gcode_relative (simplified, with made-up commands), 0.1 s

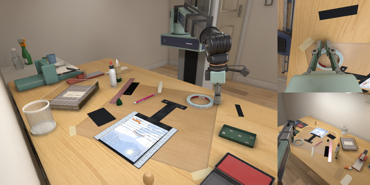R 498 533 17, -6 11 -99, 90 44 0, 13. Camera 1151 822 382, -56 -70 -44, -76 64 -5

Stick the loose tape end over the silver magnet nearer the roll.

G91 G1 X-0.3 Y-0.3 Z0.7 A3.6 B1.7 C-0.2 S13.0
